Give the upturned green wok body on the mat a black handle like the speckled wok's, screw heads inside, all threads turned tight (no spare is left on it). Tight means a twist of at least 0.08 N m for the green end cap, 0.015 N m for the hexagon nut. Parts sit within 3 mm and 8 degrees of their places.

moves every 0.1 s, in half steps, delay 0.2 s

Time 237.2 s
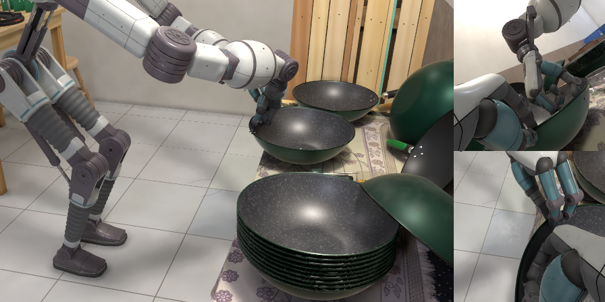C528 R529678637456585473538545580000t524545633i527568636m509554586e466591556 L543674668537574444459567562000t523445651i530428653m506427654e437616788

R496502501
hold
R496502501
R496502501
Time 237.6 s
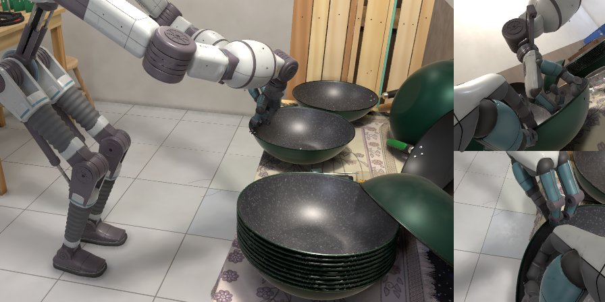C528 R529678637456585473538546580000t524546633i527568636m509554586e466591556 L543674668537574444459567562000t523445651i530428653m506427654e437616788

hold
hold
R502500500
R506498499
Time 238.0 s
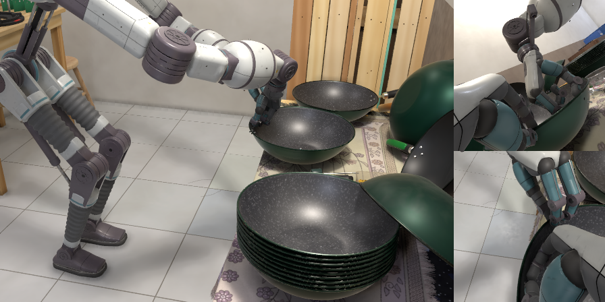C528 R528678637456585473538545580000t524546632i527568636m509554586e466591556 L543674668537574444459567562000t523445651i530428653m506427654e437616788

R508496498
R510494498
R512494498e507490505
R510496498
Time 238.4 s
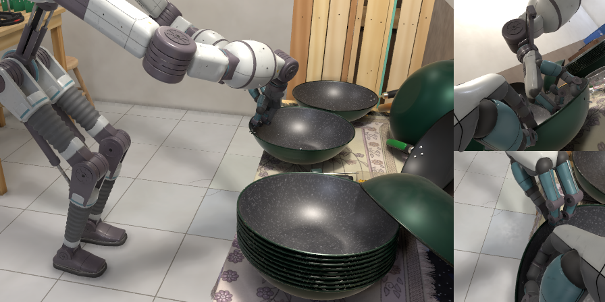C528 R530677637456585473538546580000t524546633i527568636m509554586e466590556 L543674668537574444459567562000t523445651i530428653m506427654e437616788

R506498499
hold
hold
R519500494504510497500
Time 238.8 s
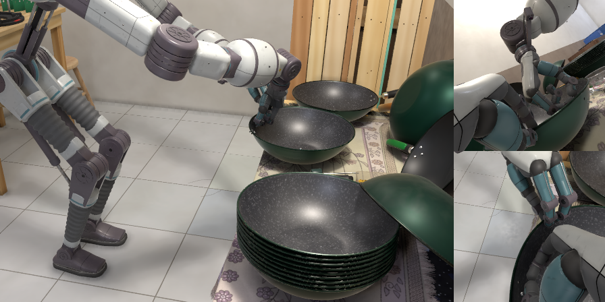C528 R531677637456585473538546581000t524546633i527568636m509554586e467589557 L543674668537574444459567562000t523445651i530428653m506427654e437616788

R535502489507524495500
R538508486509530492500
R532514487508532490500
R530516488510534490500
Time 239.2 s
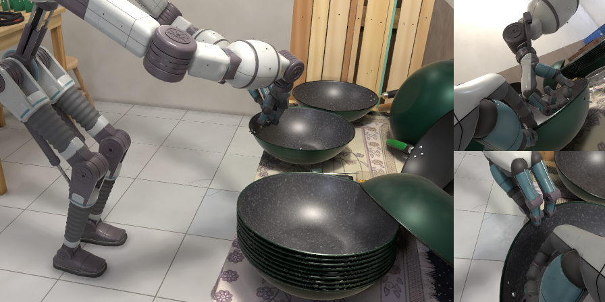C528 R537677635455588482551541576000t524546633i527568636m509554586e465591555 L543674668537574444459567562000t523445651i530428653m506427654e437616788

R530514488510536490500e478512474
R528514486510534490500e481510475
R526516489510534490500
R526516489510534490500
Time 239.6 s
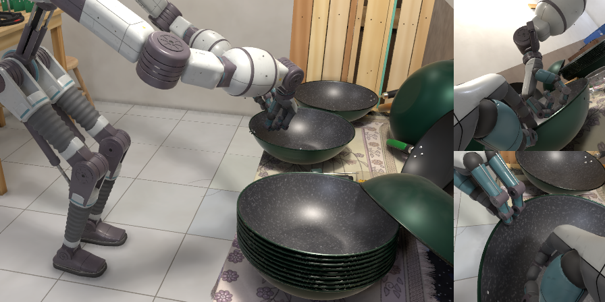C528 R544681633459591500571532563000t524546633i527568636m509554586e461593550 L543674668537574444459567562000t523445651i530428653m506427654e437616788

R529514490510534490500
R528516488508534490500
R526516489508534490500
R527514491510534490500e481516485
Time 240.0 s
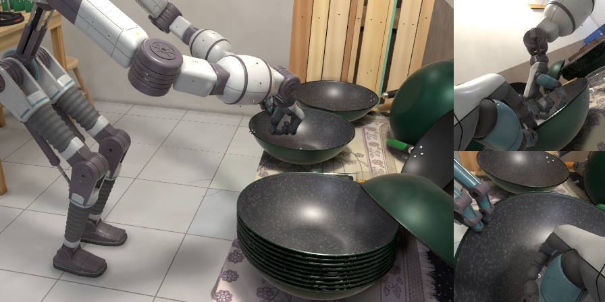C528 R551685631468593517588523541000t524546633i527568636m509554586e457597547 L543674668537574444459567562000t523445651i530428653m506427654e437616788

R527516491510534490500e482516489
R526516489510534490500e480520492
R526516489510534490500
R525518491508534490500
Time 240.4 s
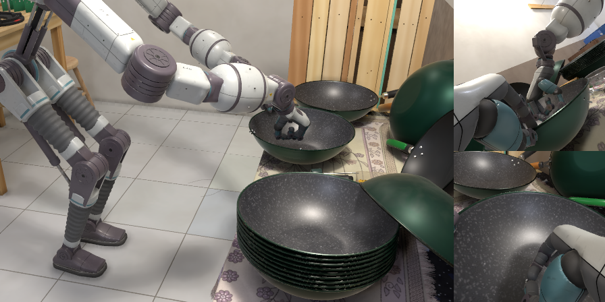C528 R557687630479593529596515522000t524546633i527568636m509554586e453601545 L543674668537574444459567562000t523445651i530428653m506427654e437616788

R527516493508534490500
R527516493508534490500
R525518493508534490500
R523522493508534490500e477540519
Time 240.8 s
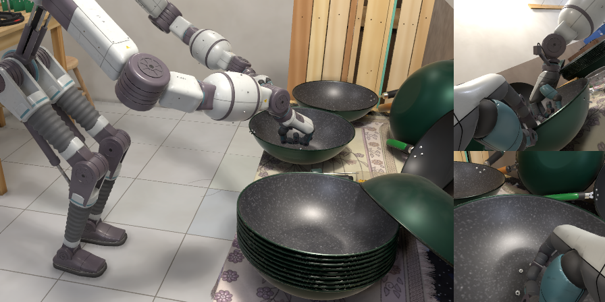C528 R564691628495592540600508494000t524546633i527568636m509554586e448608546 L543674668537574444459567562000t523445651i530428653m506427654e437616788

R521526494509530492500
R513520495505518495500
R504512499
R500506500
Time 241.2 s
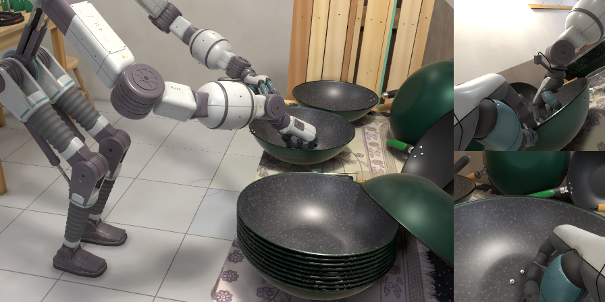C528 R568695626506590544597504477000t524546633i527568636m509554586e444615550 L543674668537574444459567562000t523445651i530428653m506427654e437616788

R500508500
R500508500
R500506498
R499506496
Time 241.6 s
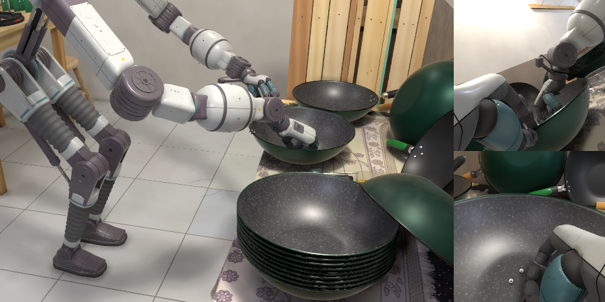C528 R568697627507590544597504477000t524546633i527568636m509554586e444616551 L543674668537574444459567562000t523445651i530428653m506427654e437616788

R499506496
R499506496
R500504498
R500506498
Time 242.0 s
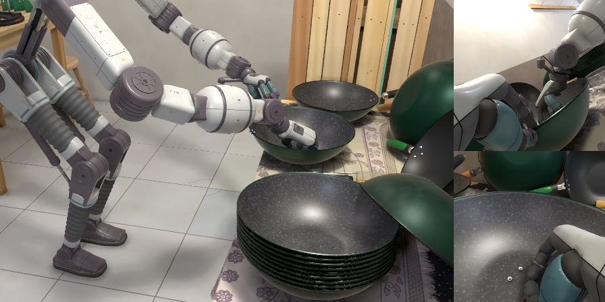C528 R568698626507590544597504477000t524546633i527568636m509554586e444616551 L543674668537574444459567562000t523445651i530428653m506427654e437616788

R500506498
hold
hold
Rt500501500
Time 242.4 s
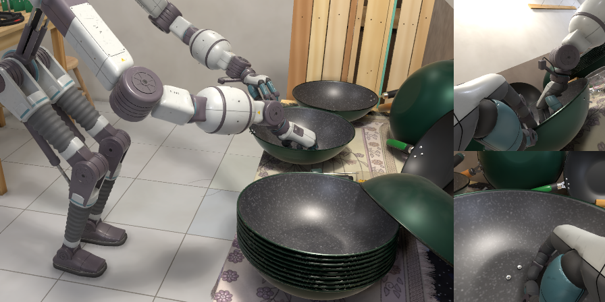C528 R568699625507590544597504477000t524546632i528567636m509554586e444616551 L543674668537574444459567562000t523445651i530428653m506427654e437616788

Rt500500501i500501500
Rt500499500i500501501
Ri500502501
Rt500498500i500502501
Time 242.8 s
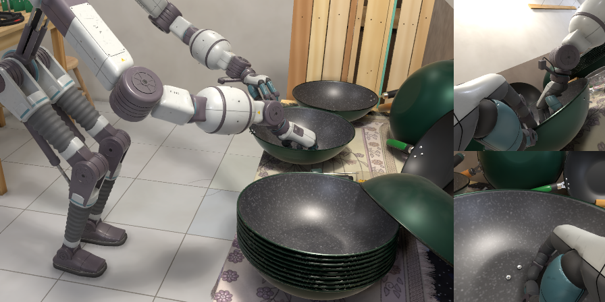C528 R568699625507590544597504477000t524545633i528568636m509554586e444616551 L543674668537574444459567562000t523445651i530428653m506427654e437616788

R500500500t500498500i499503500
Rt500495500i499507499m500500502
Rt500493500i499509499m500500504
Rt500495500m500499504
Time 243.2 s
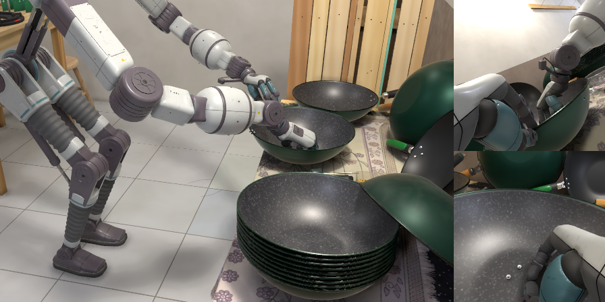C528 R568699625507590544597504477001t524542633i527573635m509554587e443616551 L543674668537574444459567562000t523445651i530428653m506427654e437616788

Rm500500505
hold
hold
hold
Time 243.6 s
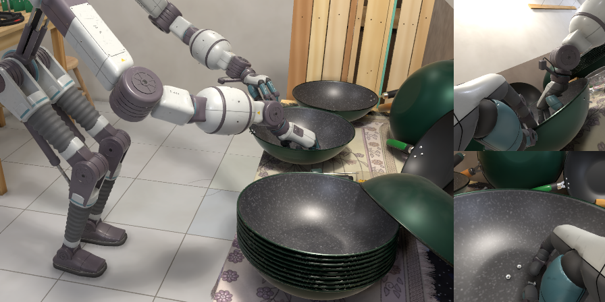C528 R568699625507590544597504477008t524538633i527578635m509554592e443616551 L543674668537574444459567562000t523445651i530428653m506427654e437616788

R500496500
R500494500
R499494496
R498496492
hold
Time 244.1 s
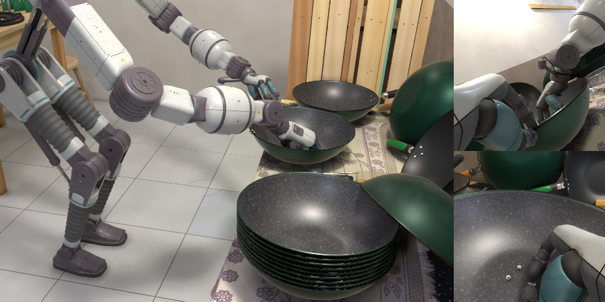C528 R568698625507590544597504477008t524538633i527578635m509554592e443616551 L543674668537574444459567562000t523445651i530428653m506427654e437616788

hold
hold
R498502498500510500500
R495506497500518500500
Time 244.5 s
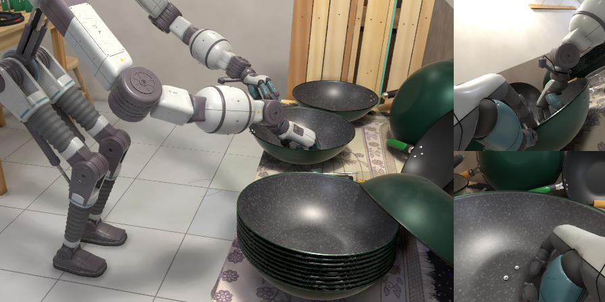C528 R568698624507590544597504477008t524538633i527578635m509554592e443616550 L543674668537574444459567562000t523445651i530428653m506427654e437616788

R495506497500514500500
hold
hold
hold
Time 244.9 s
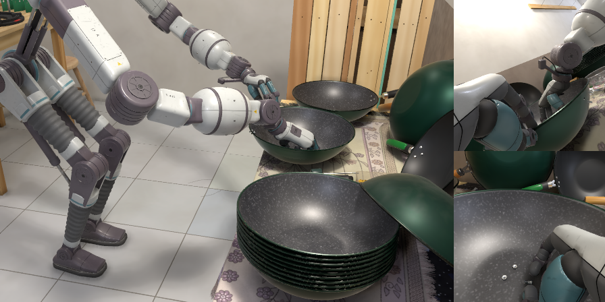C528 R567698623511590543595504469008t524538633i527578635m509554592e440619551 L543674668537574444459567562000t523445651i530428653m506427654e437616788

hold
R500502500 Lt504483493m500505498
hold
R500504500
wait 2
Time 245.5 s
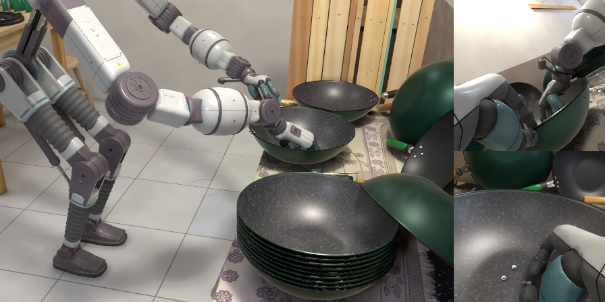C528 R567699623511590543595504469008t524538633i527578635m509554592e440619552 L543674668537574444459567562000t523446651i530428653m506427654e437616788

R500502500i500499500
hold
R500504500
hold
R500500500t500501501
Ri499501501
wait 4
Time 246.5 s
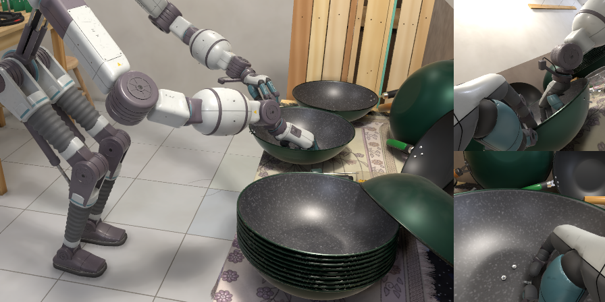C528 R567699623511590543595504469007t524539633i526578635m509554592e440619552 L543674668537574444459567562000t523446651i530428653m506427654e437616788

R498500498
hold
hold
R500502500
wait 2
Rt500503500i501496500
Rt500505500i501495500
Ri501495500
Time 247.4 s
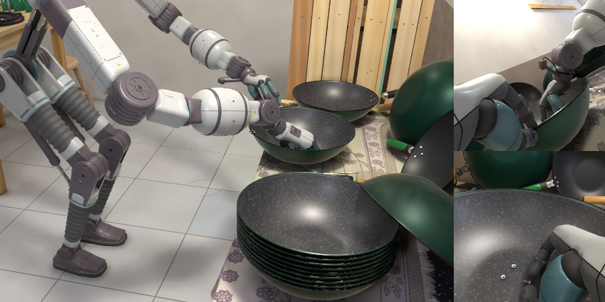C528 R567699623511590543595504469007t524539634i526578636m509554592e440620552 L543674668537574444459567562000t523446651i530428653m506427654e437616788

Rt499503500i500495500
Rt499503500i500495500
Ri500495500
Rt500503500i501495500
